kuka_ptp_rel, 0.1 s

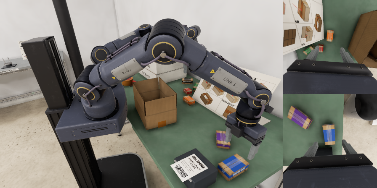R joints 24 52 2 66 -24 56 -26, 562 -424 134, 0 0 -100, 27 -96 0, 82. L joints 14 69 62 62 -74 91 -38, 605 111 241, 0 1 -100, -98 -20 0, 71. Torso joints 585. Base. Camera 184 -799 621, 9 87 -48, 98 -15 -9

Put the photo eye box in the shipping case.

R: PTP_REL {A1 0.14, A2 0.91, A3 -0.13, A4 -0.22, A5 -0.09, A6 -0.73, A7 0.08}
L: PTP_REL {A1 0.60, A2 1.24, A3 -1.16, A4 0.80, A5 -0.61, A6 -2.00, A7 0.38}
